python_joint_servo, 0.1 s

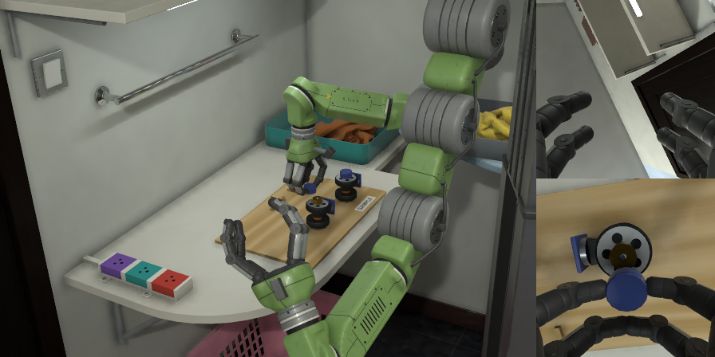R joints 2 -28 47 80 136 125 75, 399 -206 865, -1 0 -100, 50 87 0, 27, tips 17 -20 130, 18 23 131, -18 5 129, -18 -5 130. L joints 60 28 -11 56 -115 159 -25, 409 450 1153, 43 -53 73, 89 11 -45, 61, tips 19 39 147, 18 -39 147, -18 -39 147, -18 39 147. Torso joints 808. Base. Camera 233 1407 1697, 14 -89 -44, -99 -14 -4
right.servo_j([0.030, -0.485, 0.827, 1.403, 2.380, 2.177, 1.302])
right.gripper.move(0.027)
right.move_thumb(0.017, -0.020, 0.130)
right.move_index(0.018, 0.023, 0.131)
right.move_middle(-0.018, 0.005, 0.129)
right.move_ring(-0.018, -0.005, 0.130)
left.servo_j([1.054, 0.481, -0.187, 0.982, -2.003, 2.767, -0.438])
left.gripper.move(0.061)
left.move_thumb(0.019, 0.039, 0.147)
left.move_index(0.018, -0.039, 0.147)
left.move_middle(-0.018, -0.039, 0.147)
left.move_ring(-0.018, 0.039, 0.147)
torso.move(0.808)
base.move(0.000, 0.000, 0.000)

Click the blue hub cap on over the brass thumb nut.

right.servo_j([0.028, -0.498, 0.830, 1.411, 2.379, 2.187, 1.300])
right.gripper.move(0.012)
right.move_thumb(0.018, -0.002, 0.120)
right.move_index(0.016, -0.004, 0.115)
right.move_middle(-0.018, -0.017, 0.112)
right.move_ring(-0.018, 0.018, 0.113)
left.gripper.move(0.062)
